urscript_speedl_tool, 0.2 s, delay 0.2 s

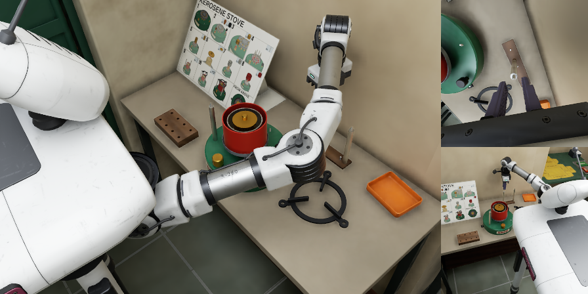R 234 780 887, 0 100 0, 89 0 46, 26. Base. Camera 1773, -6 73 68, 100 8 0

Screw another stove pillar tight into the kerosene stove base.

speedl(in_tool([-0.001, -0.005, 0.026, 0.00, 0.00, 0.00]), a=5)
rq_move(195)
set_base([0.000, 0.000, 0.00])
